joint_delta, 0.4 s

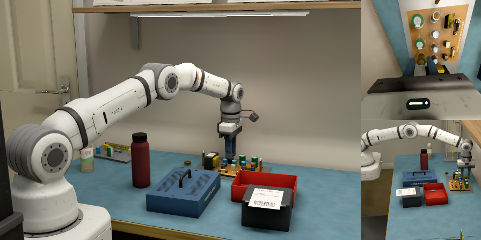R joints 18 69 40 0 71 -103, 773 -237 46, 1 0 -100, -100 9 -1, 31. Torso joints 479. Base. Camera -681 -627 546, 90 36 -24, 37 -93 -2

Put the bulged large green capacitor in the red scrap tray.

R500501505500495500469
